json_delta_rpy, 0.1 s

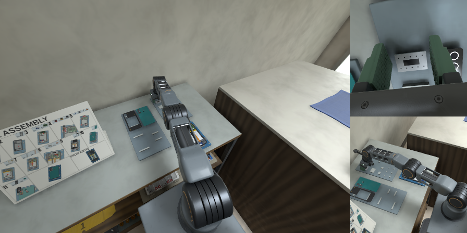R 757 -141 32, 34 1 -94, 0 -100 -1, 49. Base. Head -29 47. Camera 10 128 691, 60 -33 -73, -48 -87 0

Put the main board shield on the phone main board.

{"arm": {"position": {"x": -0.5, "y": 0.1, "z": 0.2}}}
